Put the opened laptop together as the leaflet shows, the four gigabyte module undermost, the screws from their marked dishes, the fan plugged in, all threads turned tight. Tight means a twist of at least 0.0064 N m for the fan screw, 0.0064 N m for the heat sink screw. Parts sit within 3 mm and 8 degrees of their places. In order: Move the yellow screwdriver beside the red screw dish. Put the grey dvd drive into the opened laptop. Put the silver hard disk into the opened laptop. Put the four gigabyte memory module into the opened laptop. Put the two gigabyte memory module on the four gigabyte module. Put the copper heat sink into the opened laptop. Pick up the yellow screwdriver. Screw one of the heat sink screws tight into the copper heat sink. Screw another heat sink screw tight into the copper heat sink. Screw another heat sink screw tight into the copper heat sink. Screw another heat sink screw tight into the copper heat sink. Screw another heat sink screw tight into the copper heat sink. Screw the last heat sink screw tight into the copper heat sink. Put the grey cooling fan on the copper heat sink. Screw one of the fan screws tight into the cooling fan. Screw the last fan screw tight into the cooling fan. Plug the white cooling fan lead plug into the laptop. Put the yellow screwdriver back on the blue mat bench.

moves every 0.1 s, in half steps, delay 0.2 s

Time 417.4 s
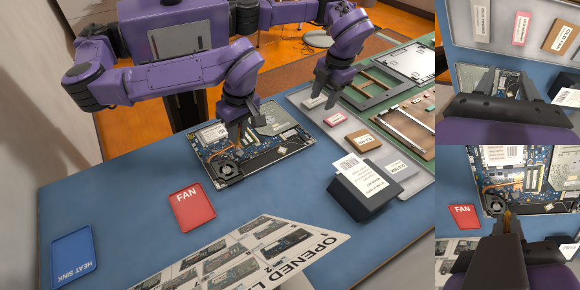C551 R508611350499600500576500565016e426570356 L577615387500600500546500411050e594579467

R501508502500340500500
R500514503500382500500e504536502
R500516503500438500500
R500512500500520500500
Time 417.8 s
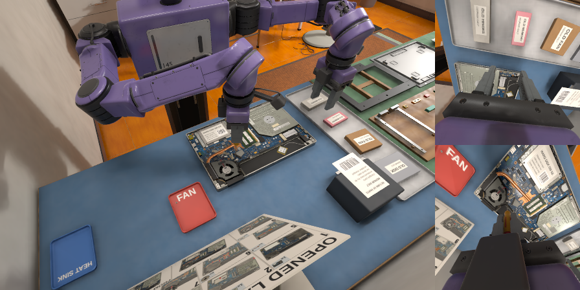C551 R509611350500600500498500600016e429580356 L577615387500600500546500411050e594579467

R499506498500588500500e492468496
R499504498500636500500
R499504498500658500500e483444498
R499504498500666500500
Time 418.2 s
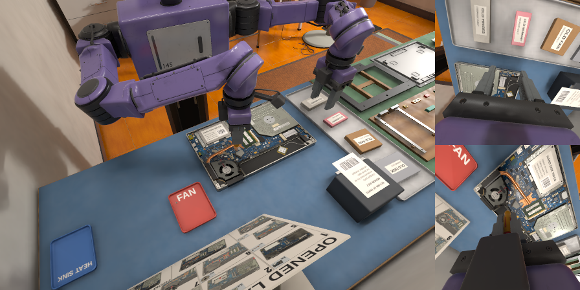C551 R509613350500600500505500600016e428581356 L577615387500600500546500411050e594579467

R499504498500670500500e487442503
R498504497500672500500
R496504498500672500500e491442507
R497504500500672500500
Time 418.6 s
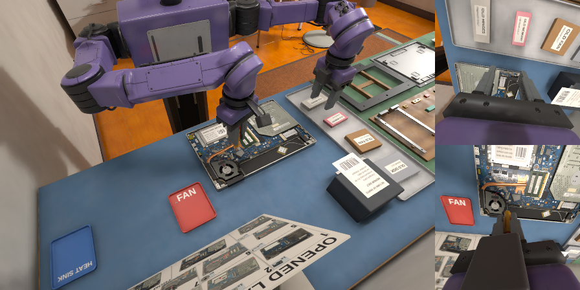C551 R509613350500600500579500561016e426571356 L577615387500600500546500411050e594579467

R497504500500670500500e496442514
R497504500500670500500
R498504501500670500500e500442520
R498504501500670500500
